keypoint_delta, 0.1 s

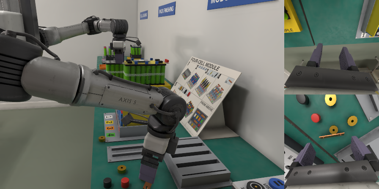R 36 347 456, -14 99 5, 33 0 94, 94. L -117 175 1097, 0 100 0, -6 0 -100, 46. Base. Camera 1164, 1 32 95, 100 -2 0

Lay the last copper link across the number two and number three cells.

R501499500501501500501500500 L501499500501501500501501500 B500500500
